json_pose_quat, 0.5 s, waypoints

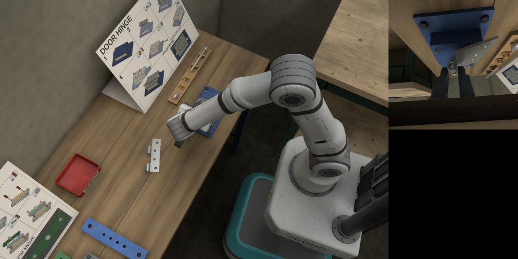R 472 -57 946, -11 -70 -70, 99 -15 0, 15. Camera 314 563 2069, 13 -43 -89, -94 -34 2
{"arm": {"position": [0.472, -0.057, 0.946], "rotation": [0.251, 0.700, 0.601, -0.292], "gripper": 0.015}}

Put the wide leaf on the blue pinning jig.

{"arm": {"position": [0.469, -0.066, 0.944], "rotation": [0.323, 0.704, 0.565, -0.284], "gripper": 0.000}}
